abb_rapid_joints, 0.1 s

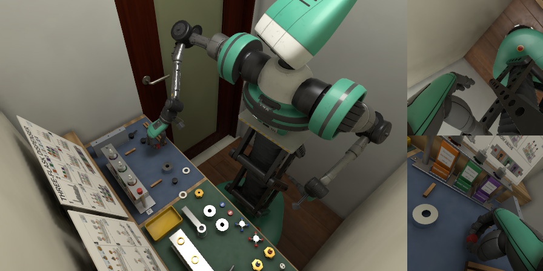R joints 14 92 -52 128 19 -47 88, 364 -358 913, 3 -1 -100, 97 -26 3, 11, tips 15 34 125, 24 61 126, 6 61 126, -10 40 59, -21 40 54. L joints -57 17 9 136 -149 103 -89, 26 209 834, -37 -74 -56, 25 -66 71, 96, tips 15 12 123, 21 -106 124, 4 -106 125, -13 -107 122, -28 -104 102. Torso joints 368. Base. Camera 725 335 1846, -45 -48 -76, -72 69 0
T_ROB_R: MoveAbsJ [14.4,92.4,-51.8,128.0,18.9,-46.9,87.6], vmax, fine, tool0;
T_ROB_R: g_MoveTo 11.5;
T_ROB_R: Set_thumb [15.4,34.3,124.5];
T_ROB_R: Set_index [23.5,61.0,125.5];
T_ROB_R: Set_middle [5.8,60.6,125.5];
T_ROB_R: Set_ring [-9.8,39.8,59.4];
T_ROB_R: Set_little [-21.3,39.9,53.9];
T_ROB_L: MoveAbsJ [-56.9,16.5,9.3,135.6,-148.9,103.1,-88.6], vmax, fine, tool0;
T_ROB_L: g_MoveTo 96.0;
T_ROB_L: Set_thumb [15.1,12.0,123.1];
T_ROB_L: Set_index [21.1,-105.7,124.2];
T_ROB_L: Set_middle [4.0,-106.2,125.3];
T_ROB_L: Set_ring [-12.6,-106.9,121.5];
T_ROB_L: Set_little [-28.2,-104.4,102.2];
Set_torso [367.7];
Set_base [0.0,0.0,0.0];

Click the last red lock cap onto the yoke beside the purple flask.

T_ROB_R: MoveAbsJ [17.5,92.1,-47.9,124.4,26.4,-45.6,80.4], vmax, fine, tool0;
T_ROB_R: g_MoveTo 0.0;
T_ROB_R: Set_thumb [16.4,47.3,120.5];
T_ROB_R: Set_index [22.5,55.0,123.5];
T_ROB_R: Set_middle [5.9,53.8,122.8];
T_ROB_R: Set_ring [-9.8,40.8,57.3];
T_ROB_R: Set_little [-21.3,40.9,51.8];
Set_base [0.0,0.1,0.0];
